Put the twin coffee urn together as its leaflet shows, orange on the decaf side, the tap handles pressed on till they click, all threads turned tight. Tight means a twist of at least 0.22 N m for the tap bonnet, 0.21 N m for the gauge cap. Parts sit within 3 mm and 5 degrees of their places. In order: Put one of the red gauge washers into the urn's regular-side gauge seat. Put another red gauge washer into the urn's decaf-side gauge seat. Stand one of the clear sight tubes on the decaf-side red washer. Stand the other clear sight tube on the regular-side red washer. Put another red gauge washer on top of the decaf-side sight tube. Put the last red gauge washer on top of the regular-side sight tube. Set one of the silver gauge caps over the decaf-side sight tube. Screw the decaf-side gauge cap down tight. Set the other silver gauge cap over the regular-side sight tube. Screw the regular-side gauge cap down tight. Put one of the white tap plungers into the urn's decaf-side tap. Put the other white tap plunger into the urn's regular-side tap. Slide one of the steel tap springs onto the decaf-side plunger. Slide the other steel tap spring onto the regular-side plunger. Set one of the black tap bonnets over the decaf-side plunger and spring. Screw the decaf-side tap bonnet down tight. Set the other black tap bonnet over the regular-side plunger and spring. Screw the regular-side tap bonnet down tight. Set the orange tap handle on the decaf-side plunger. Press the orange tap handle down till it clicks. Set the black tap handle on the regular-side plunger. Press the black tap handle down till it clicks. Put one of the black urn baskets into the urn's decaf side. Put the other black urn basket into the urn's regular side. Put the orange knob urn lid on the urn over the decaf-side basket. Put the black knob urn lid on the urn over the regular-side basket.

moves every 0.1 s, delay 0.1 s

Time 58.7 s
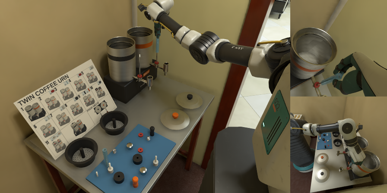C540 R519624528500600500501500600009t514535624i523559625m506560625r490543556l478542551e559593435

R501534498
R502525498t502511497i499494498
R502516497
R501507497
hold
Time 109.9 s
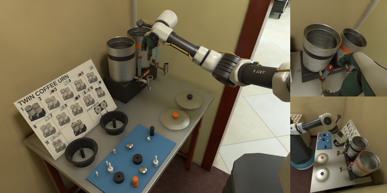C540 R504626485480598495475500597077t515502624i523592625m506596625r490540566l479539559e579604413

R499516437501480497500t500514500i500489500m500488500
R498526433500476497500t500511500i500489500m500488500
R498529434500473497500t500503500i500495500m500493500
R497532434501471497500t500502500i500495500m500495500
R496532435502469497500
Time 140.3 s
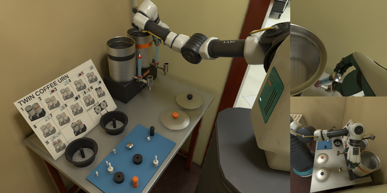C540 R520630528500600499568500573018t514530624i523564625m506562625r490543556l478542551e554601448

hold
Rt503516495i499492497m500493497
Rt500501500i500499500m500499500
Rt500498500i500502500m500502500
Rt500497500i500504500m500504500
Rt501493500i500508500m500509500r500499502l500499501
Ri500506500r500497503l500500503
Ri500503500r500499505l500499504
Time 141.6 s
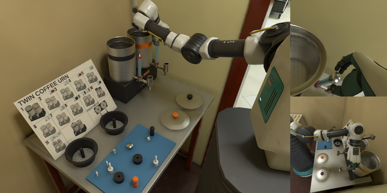C540 R520630528500600500568500574035t515522625i524572625m506572625r490541563l479539558e554601448

hold
hold
R501498498500494500500
R501498498500482500500
R502498499500471500500
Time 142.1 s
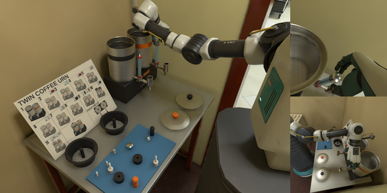C540 R520630528500600500564500577035t515522625i524572625m506572625r490540566l478539560e554602448

R503498499500464500500
R502498499500461501500
R501498499500460501500
R501497498500461501500
R501497498500464500500
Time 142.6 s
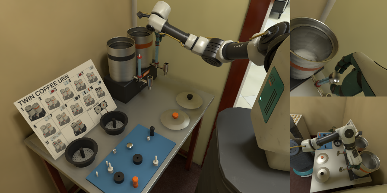C540 R520631528500600500508500600035t515522625i524572625m506572625r490540566l478539560e577609455

R500497498500473500500
R499497498500486501500
hold
R500498499
hold
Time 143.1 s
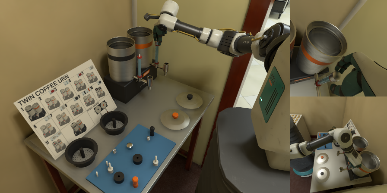C540 R520630527500600500477500597035t515522625i524572625m506572625r490540566l478539560e593602461

hold
hold
hold
R499498499
R498499499
R498499499
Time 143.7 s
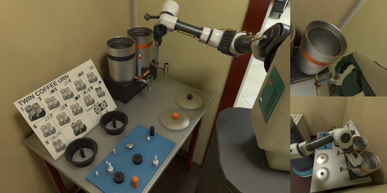C540 R520630528500600500477500597035t515522625i524572625m506572625r490540566l478539560e594602462

hold
hold
Rt500502500i500499500m500499500
Rt500506500i500495500m500495500
Ri500495500
Rt500505500i500495500m500495500
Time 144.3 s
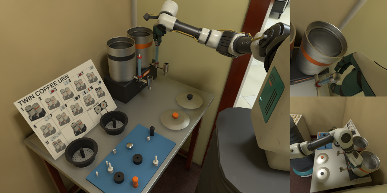C540 R520630528500600500477500597029t515525625i524569625m506569625r490540566l478539560e592602461

Rt500505500i500495500m500495500
Rt500500499i500495500m500495500
Rt500501500i500499500m500499500
Rt501513496i499494498m500495497r500500498l501500499
Rt502526492i498489496m500490495r500500497l501500497
Rt503532487i498485494m500486493
Rm500487494r500500497l501500497
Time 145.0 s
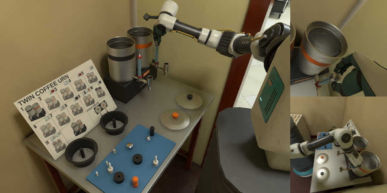C540 R520631528500600500477500597020t515529624i524564625m506564625r490540565l479539559e592602461

R500498499500506500500i498485495m499486494r500500497l501500497
R500498499500517500500
R500498499500528500500m499486494r500500497l500500498
R500498499500534500500t504530488r500500497l500500498
R500498499500537499500
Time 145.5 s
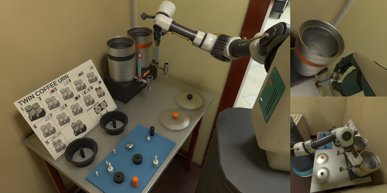C540 R519631528499600500496500600018t514530624i525564625m505563625r490540561l479539554e584607458

R501498499500538499500
R501498499500536499500t507530487r500501498l500501499
R502498499500533500500
R502498498500526500500t510530488l500501499
R502498498500519500500r499501499l500501499
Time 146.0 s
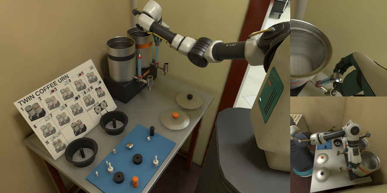C540 R519631528500600500553501585018t511531624i525562625m505564625r491540557l479540552e560605450

R502497498500511499500
hold
R502498498501502500500t512530487r500502499l500501499
hold
hold
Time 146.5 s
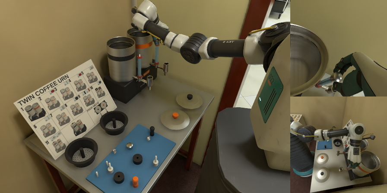C540 R519631528500600500567500574017t511531624i525562625m506564625r490541556l478541551e553601448

Rt508522492i497490496m500490496
Rt502506499i499497499m500497499r500499500
Rt499499500i500501500m500501500
Rt500497500i500503500m500503500
Rt500494500i500505500m500505500r500500501l500499501
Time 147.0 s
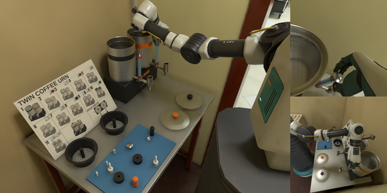C540 R519631528500600500568500574021t511528624i525564625m506565625r490542556l478542551e553601448

Rt503493500i500508500m500508500r500500503l500498504
Rt503494500i499506500m500505500r500499503l500499503
Rt503498500r500499507l501499505
Ri499500500r500500504
R501497498r500500503l500500503
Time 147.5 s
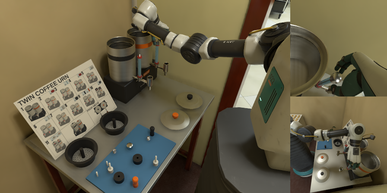C540 R519631528500600500568500573035t514521624i524572625m506572625r490541561l478540555e553601448

Rr500500502l500500502
hold
Rr500500502l500500502
Rr500500502
R501498498500497500500
R501498498500487500500r500499501l501499501
R502498499500475500500
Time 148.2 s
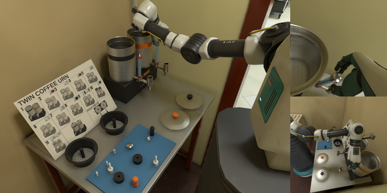C540 R519631528500600500566500575034t514522624i524571625m506572625r490541565l478540559e553601448

R503498499500466500500
R503498499500462500500
R502498498500460500500
R501497498500461500500
R500497498500463501500
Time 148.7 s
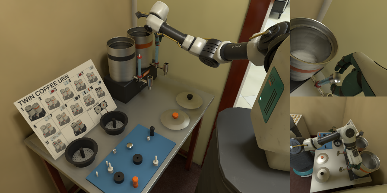C540 R520631528501600500513499599034t514522624i524571625m506572625r490540566l479539560e574609454

R500497498499468501500
R500498498499481501500
hold
R499498499500499501500
hold
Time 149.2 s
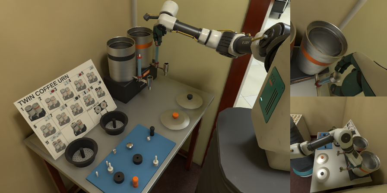C540 R520631528500600500477500597034t514522624i524571625m506572625r490540566l479539560e592603461

R500498499500500500500
Rt501504500i500496500m501496500
hold
hold
Rt500503500i500496500m500496500
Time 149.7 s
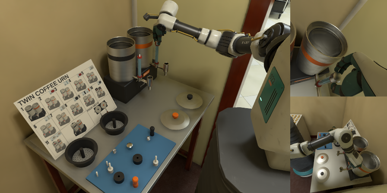C540 R520630528500600500477500597027t515526624i524567625m507568625r490540566l479539560e592603461

Rt500503500i500496500m500496500
Rm500496500
Rt500501500i500501500m500501500
Rt501510497i499495498m499496498r500500499l500500499
Rt502522493i498490497m499490496r500500497l500500497
Rt503529489i498485495m499486494l501500497
R501498499500507500500r500500497
R501498499500517500500i498485496m500486495r500500497l501501497
R501498499500527500500
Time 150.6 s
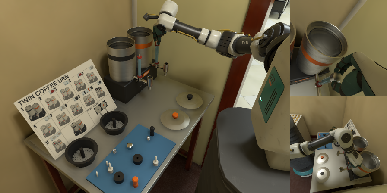C540 R519631528500600500480500598019t516530623i524564625m506564624r490540563l479539557e591603461

R500498499500534500500t503527489m500487495r500500497
R501498499500537499500t505528489r500500497l500500498
R501498499500538499500
R502498498500536499500t511528489i497489496r499501498l500500498
R503498498500533499500
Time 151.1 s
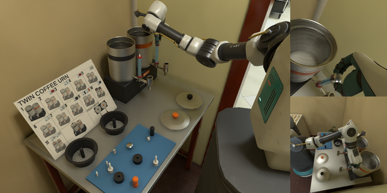C540 R519631528499600500533501595018t508530623i524561625m507564625r491540559l479540553e568608452

R503498497500526499500t515528489m499486494r499501499l500501499
R503497497500519500500
R503497497500512500500t516528489m498485493r500501499l500501499
hold
Rt517528489r500501499l500501499
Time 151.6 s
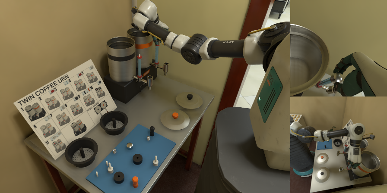C540 R519631528500600500566500575017t508531623i524561625m507565625r490541557l478541552e554601448

hold
Rt518528489i497488495r500502499
hold
Rt509516495i498493497m500492497r500501500
Rt500501500i500499500m500499500r500499500
Rt499498500i500502500m500502500
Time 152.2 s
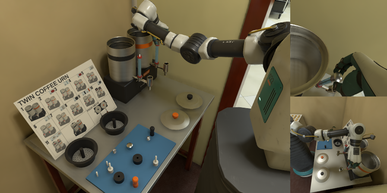C540 R519631528500600500567500574018t511530623i524562625m505564625r490543556l478542551e553601448

Rt499496500i500504500m500504500r500499500
Rt501491500i500509500m500509500r500499502l500499501
Rt504490500i500510500r500499504l500498504
Rt504493500i499508500m501505500r500499503l501497504
Rt504498500i499503500m501501500r500499506l501499505
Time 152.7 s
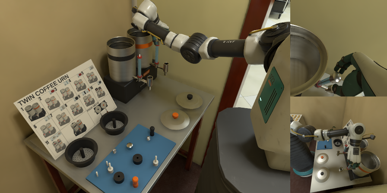C540 R519630528500600500568500573035t511522624i525571625m505573625r490541558l478541552e553600448

Rt502500501
Rr500500504l500500503
Rr500500502
Rr500500502l500500502
Rr500500502
hold
R501494498
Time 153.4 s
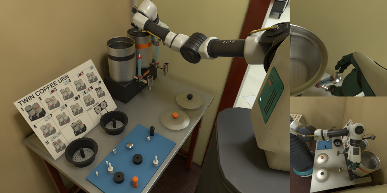C540 R519630528500600500568500574040t514519625i524574625m506574625r490540565l478539559e553600448

R501486498
R501475498500498500500
R501463497500495500500
R498463493500492500500
R493474487500490500500
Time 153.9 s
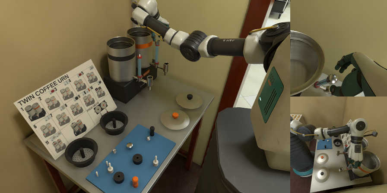C540 R519623528500600500566500575040t514519625i524574625m506574625r490540566l478539559e552598449

R489494478500487500500
R488514467500482500500
R489528457500478500500
R491535449500475500500
R492536445500475500500
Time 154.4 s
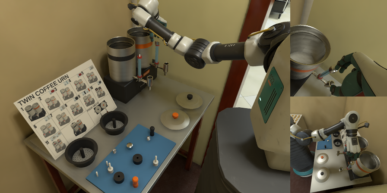C540 R514622516500600500544500590040t514519625i524574625m506574625r490540566l478539559e560609447

R493537443499477500500
R492538442499483500500
R492538443499491500500
R492537444
R493538443
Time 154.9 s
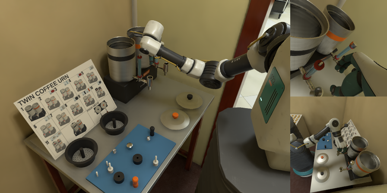C540 R510641490500600501514499599040t514519625i524574625m506574625r490540566l478539559e574628437

R493536444
R494533449
R495527457
R497521468
R498512480
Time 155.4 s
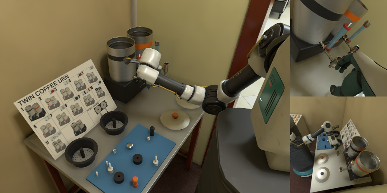C540 R507658465500600500514500599040t514519625i524574625m506574625r490540566l478539559e573641413

hold
R500500497
hold
hold
hold
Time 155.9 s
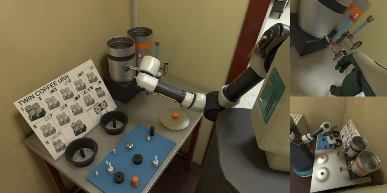C540 R507661460501600500514500599040t514519625i524574625m506574625r490540566l478539559e573643408

B496501509
B489502524
B482504542
B476505555
B471506564
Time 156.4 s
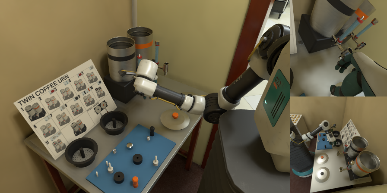C540 R501662450501600500505500600040t514519625i524574625m506574625r490540566l478539559e572643405

B471506565
B473506560
B478505551
B485503535
B493501517
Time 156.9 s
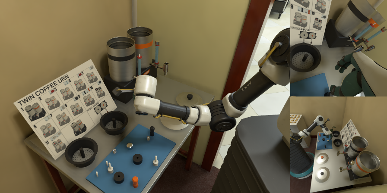C540 R495661424500600500484500599040t514519625i524574625m506574625r490540566l478539559e572643394

hold
hold
hold
hold
hold
